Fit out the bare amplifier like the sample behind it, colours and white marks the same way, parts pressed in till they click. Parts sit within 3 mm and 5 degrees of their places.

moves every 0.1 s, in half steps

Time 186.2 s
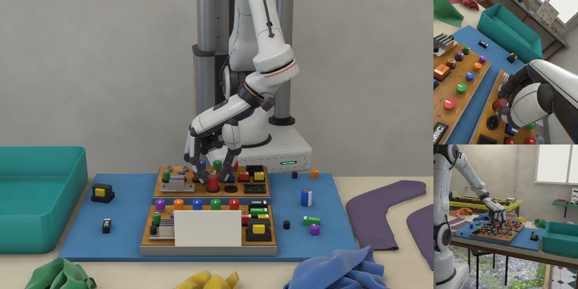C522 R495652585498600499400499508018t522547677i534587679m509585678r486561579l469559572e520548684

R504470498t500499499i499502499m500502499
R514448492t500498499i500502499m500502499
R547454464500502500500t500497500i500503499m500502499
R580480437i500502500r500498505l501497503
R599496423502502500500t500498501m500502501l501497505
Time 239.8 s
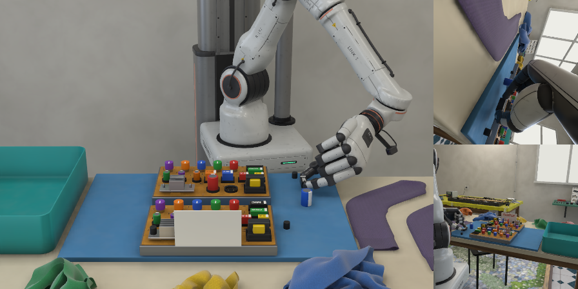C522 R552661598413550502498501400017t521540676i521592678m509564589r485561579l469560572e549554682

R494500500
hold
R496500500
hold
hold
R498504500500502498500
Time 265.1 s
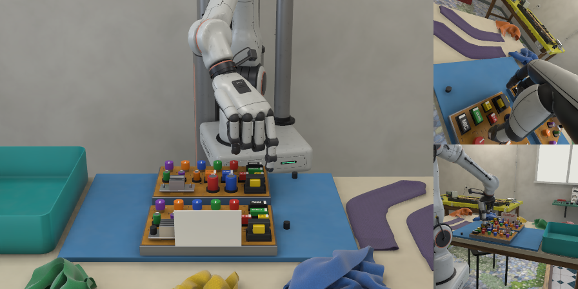C522 R520643596501600498558498419070t522505677i522630678m509562606r486557594l469556584e519544715

R586502559502462500500t500513500i500488500
R588508559502462500500t500511500i500488500
R580524555504466498500t500508498i500488495
R566546546504472498500t500508492i500488487
R547558532502480498500t500509485i501488479
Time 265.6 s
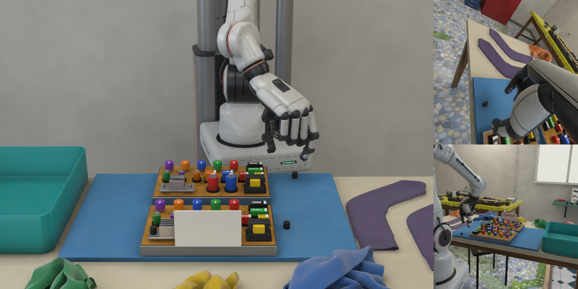C522 R541648610499600499581500442042t522522674i522608672m509562606r486557594l469556584e518544721

R525554517502488498500t500507486i502490484
R508536506t500503492i502490492
R500516502t502506491i502490498
Rt502511494i501493500
Rt502511495i501495500
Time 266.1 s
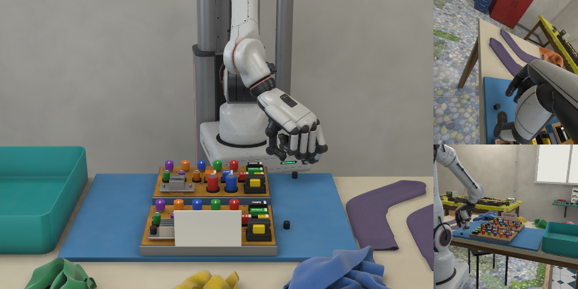C522 R545657613500600500584500446022t523534656i525592656m509561605r486557594l469556584e518544717

Rt501508498i500496500
R500500500t500505499
R500504500t500502500
R500510500t500501500
R500528500t500502500
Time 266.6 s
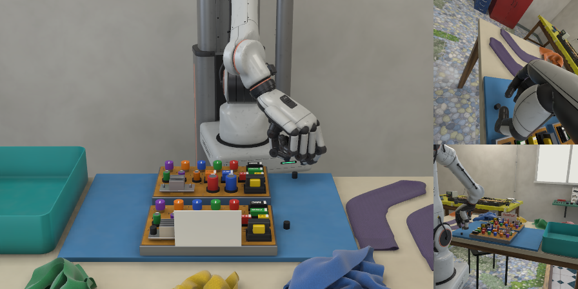C522 R545658613500600500584500446012t524542655i525589657m509561605r486557594l469556584e518544717

R500544500t500500499i500498499
R498542500t501506498i501492497m500500497r500500497l501500498
R498528502t500501499i500498499m500501500r501500500l501500500
R498512502t501507498i501494498m500501498r500500498l501500498
Rt500499502i500504502m500501502r500500502l500500501
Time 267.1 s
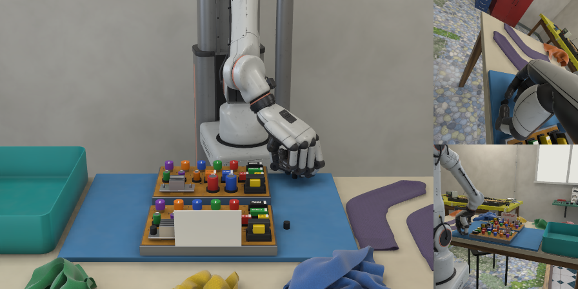C522 R545667613500600501584500446006t525546653i525585655m509562604r486557593l470556584e518544711

Rm500500502l500500501
Ri499504502
Rt500502500i500497500
R500500500t500506500i500495500
R500502500i501495500
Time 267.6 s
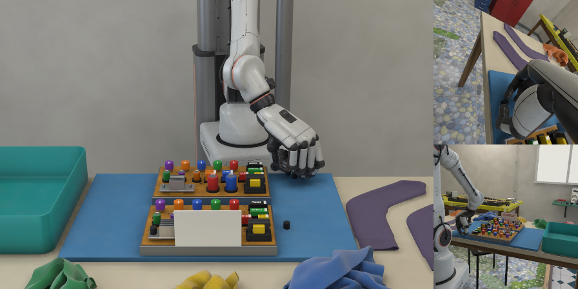C522 R545667613500600500584500446004t525548655i525585657m509562606r486557594l470556584e518544711

Rt500504500i501495500
Rt500498500i501495500
Rt500500499i500498499m500500499r500500499
Rt500503498i500498498m500500495r500500496l500500496
Rl501500496
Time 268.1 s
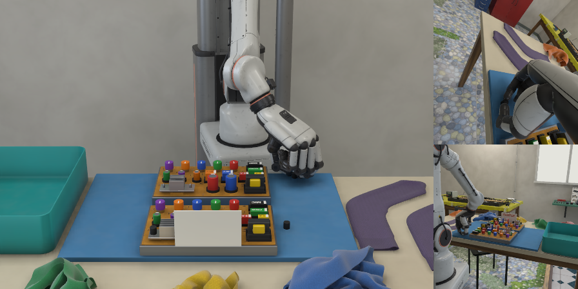C522 R545667613500600500584500446001t524549655i526581657m509562604r486557593l470556584e518544711

R500496500t500505498i500497498m500500495r500500496l501501496
R498474500500502500500i500497499m500500495r500500496l501501496
R492446496500504500500t501504499r500500496
R470430487500514500500m500500496r500501496l500501497
R445428478502524500500m500500496r500501496l500501497
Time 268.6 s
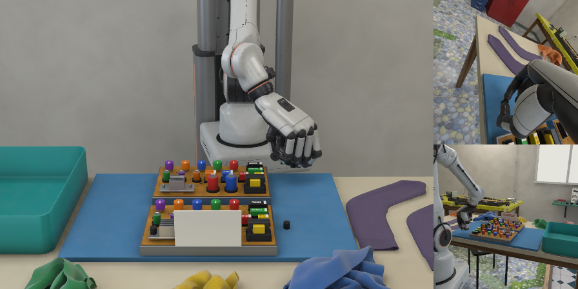C522 R542657611500600500581500442000t525551654i526582657m509562596r486557586l470557577e518544717

R427448470502532500500
R419472465502536502500m500501497r499501497l500501498
R415488463502538504500
R413496461502540504500
R411500461502540504500m500500499r500502499l500500499
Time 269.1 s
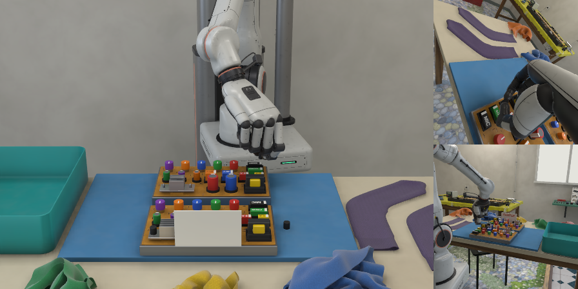C522 R520649602500600502557501418000t525551654i526582657m509563592r486558582l469558575e519544718

R411500461502540502500
R409500461500542502500
R409500463502542504500
R411500461502540504500
R413502461500540504500
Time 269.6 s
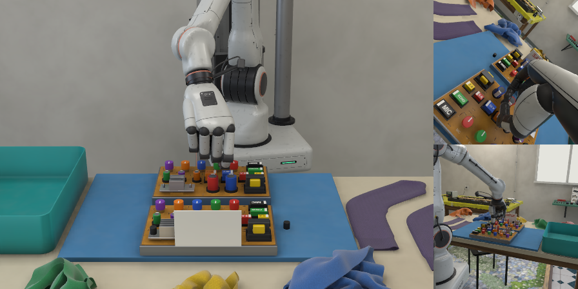C522 R496649592502600505522504403000t525551654i526582657m509563592r486560582l469558574e517544709

R419508467500538504500
R429516470500532504500
R453526480500520504500
R480530491500510504500
R492520498
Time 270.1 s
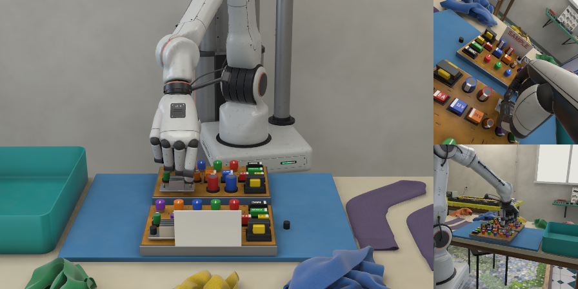C522 R481655585502600506498506400000t525551654i526582657m509563592r486560582l469558574e513544700

hold
hold
R500498500498500502500
hold
hold
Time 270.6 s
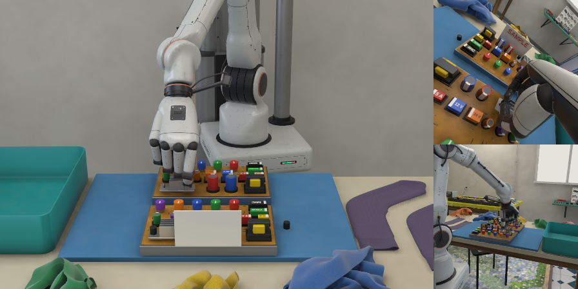C522 R480656585501600505497505400000t525551654i526582657m509563592r486560582l469558574e513544700

R502502502490500502500
R502504504480500505500
R500506506484500503500
R498506504
R498506500
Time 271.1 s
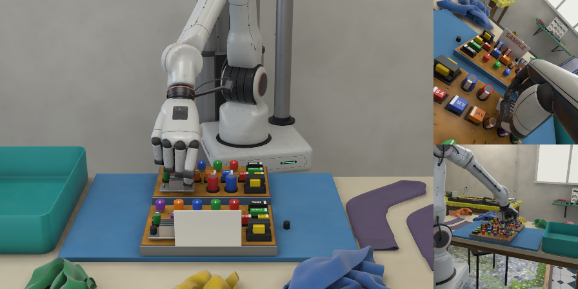C522 R480657585499600495498495400000t525551654i526582657m509563592r486560582l469558574e515544703

hold
hold
hold
Rt500501499i500498499
Rt500501500i500499500
Rt500499500i500501500
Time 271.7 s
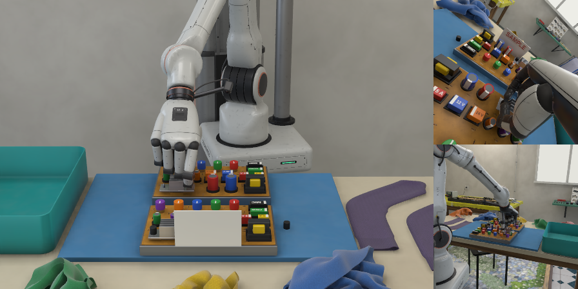C522 R480657585499600495498495400000t525551654i526582657m509563592r486560582l469558574e514544703

R500496500t500498500i500502500
R500490502
R498484504
R498486504i500501500m500500502r500499502l500499502
R498492502m500499507r500500504
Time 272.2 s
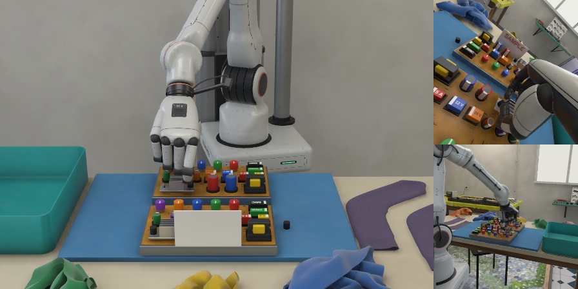C522 R480655585499600495497495400004t524549654i526584657m509563592r486560582l469558574e515544705

Rm500500509r500500506l501498508
Rm500500509r500499506
Rm500500503r500500505l501500504
Rm499500503r500500503l500500503
Rt500503500i500497500m499500504r500498505l501499503
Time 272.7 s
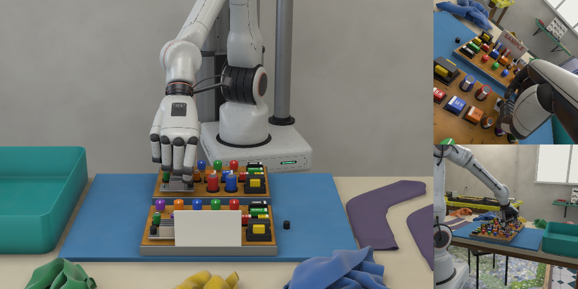C522 R480655585499600495497495400004t524548654i526585657m509562602r486559590l469556582e515544704

Rt500505500i500495500r500498504
Ri500495500
R500502502t500504500i501494499m500500501
R500504502t500503500i501494499
R500510500t500503500
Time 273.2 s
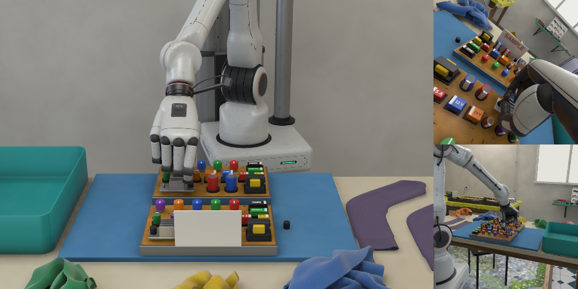C522 R480655585499600495497495400000t525554654i526578657m509562605r486557594l470555585e515544704

R500514500t500503500i500496500
R502516502t500503500
R502518504t500503500
R502516504t500499500i500500501
Rt500501499i500498500m500500498r500500498l500501498
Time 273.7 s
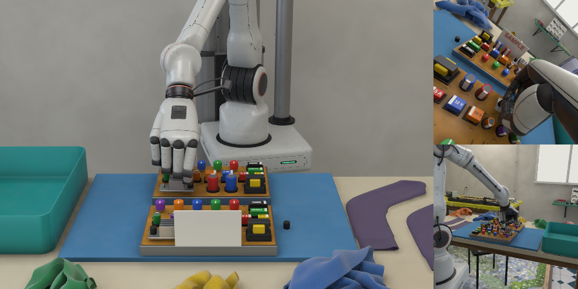C522 R480656585499600495497494400000t525557654i527575655m509562605r486557594l470555585e515544703

Rt500504498i500496499m500499495r500500496l501500496
Rr500500496l501501496
R502512504m500500497r500500497
R502500504t500500499i500501501m500501500r500500499l501500500
R502486504t500493501i499508502m500501503r500500502l500500502
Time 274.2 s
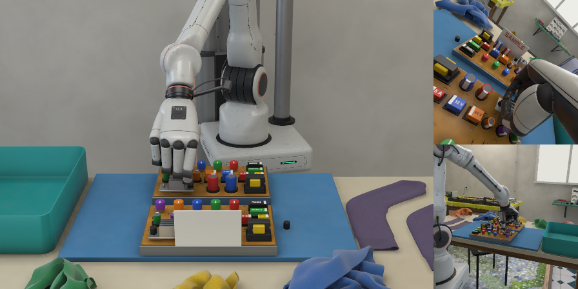C522 R480656585499600495497495400000t525557653i527574655m509561601r486557589l470556581e515544704

R508468498500500502500t500489502i498513502r500500503
R520454487500500504500t500490501i498512501m500500503l500500503
R549466468502500506500t500494501m500500502r500500503
R576486449502500510500
R586498443502500512500l500500501
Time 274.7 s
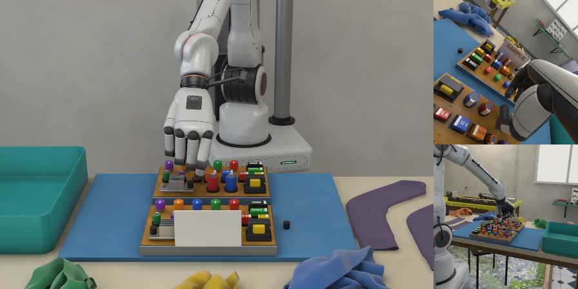C522 R489649579494600496497496400008t525546655i525588656m509562605r486557594l470556584e516544705

R588498443502500512500
R588498443500500510500
R594500439500500510500
R598502435502500512500
R600504435502500514500
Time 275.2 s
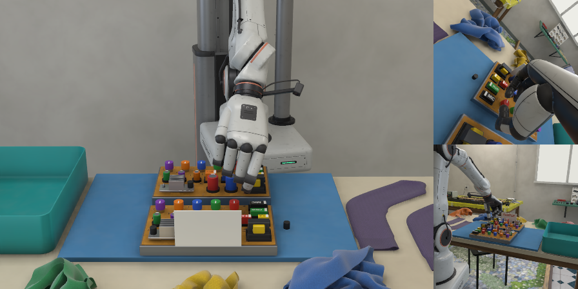C522 R514649562482598500497500400009t525545655i525588656m509562605r486557594l470556585e518546691

R594520439500500512500
R576542449498498510500
R549552468498498506500
R524550485
R504530498
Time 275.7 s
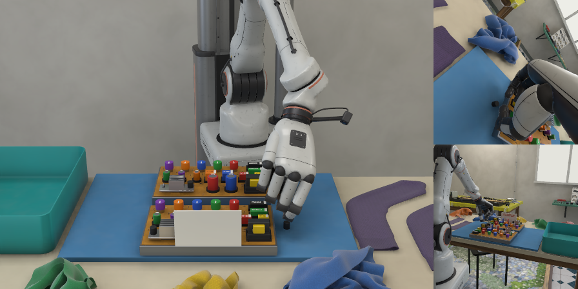C522 R532660550474596501498501400009t525545655i525588656m509562605r486557594l470556585e525552674

R498512502
hold
hold
R498500502500500500500
hold
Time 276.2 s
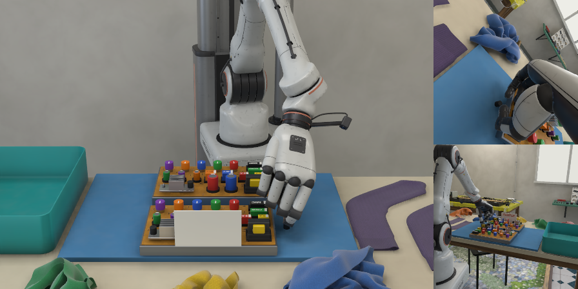C522 R532662550474597501498500400009t525545655i525588656m509562605r486557594l470556585e525552674

R498506502
R498516504
R498522504
R498518502
R498508502
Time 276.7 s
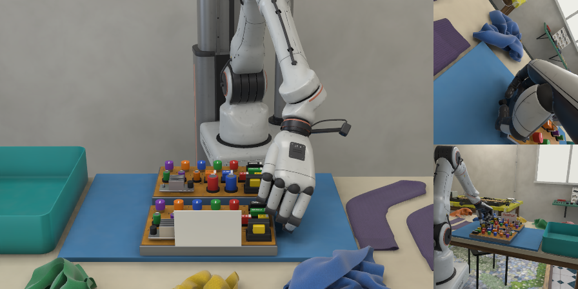C522 R532666550474597501498500400009t525545655i525588656m509562605r486557594l470556585e526553672

hold
hold
hold
Rt500501500
R500502502t500505500i501495500
hold
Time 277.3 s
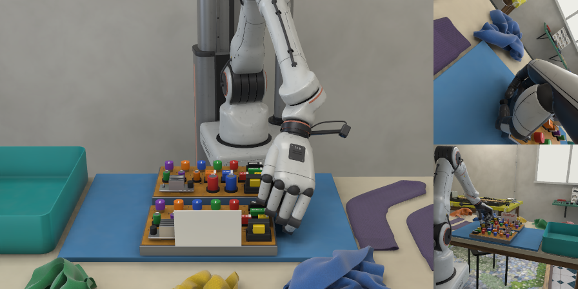C522 R532667550474597501498500400005t525548655i525586657m509562605r486557594l470556585e526553672

R498502502t500504500
Rt499503500i500495500
Ri500495500
Rt500499499i500499499
Rt501501498i500498498m500500498r499500497l500500498
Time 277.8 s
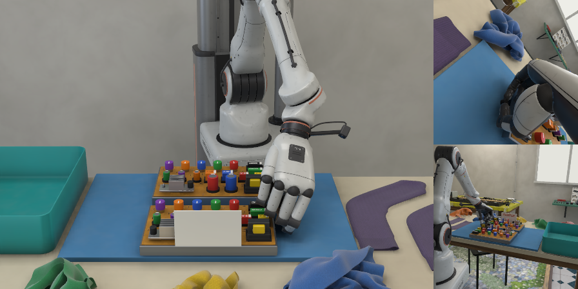C522 R532667550474597501498500400001t524550655i526582657m509562605r486557594l470556585e526553672

R500494502t501502498m500500495r500500496l501500496
R496468502t501504498i501497499r500500496
R488440506m500500495r500500496l501501496
R463424519m500500496r500500496l501501496
R433428536502500500500t500503499i500497499m500500496r500500496
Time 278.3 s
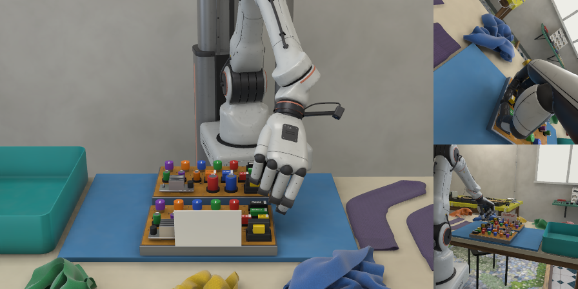C522 R526654553474597500498500400000t525551654i526582656m509562598r486557587l470557578e524550678

R410450547m500500496r500501496l500501497
R398476553504502500500m500500496r499501496l500501497
R392492558
R388496560504502500500m500501497r499501498l500501498
R388500558
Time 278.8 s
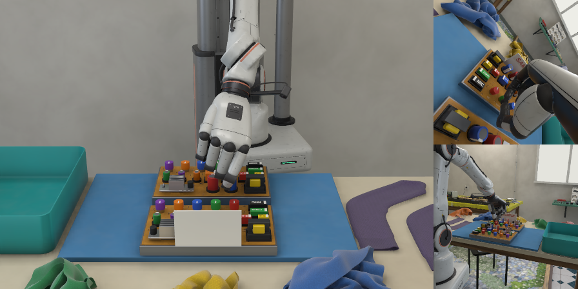C522 R498649568475597502497502400000t524550654i526581656m509563592r486558583l469558575e517545694

R392500556504502502500r500502499
R390500558504502502500
R392498558
R400504553504500502500
R413510545
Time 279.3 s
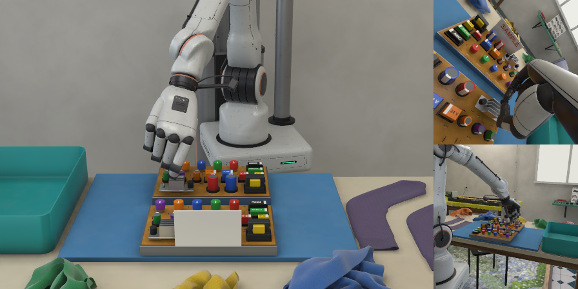C522 R469650583475597504497504400000t524550654i526581656m509563591r486559582l469559574e515544702

R447526528
R478534511502502502500
R496524502
hold
hold
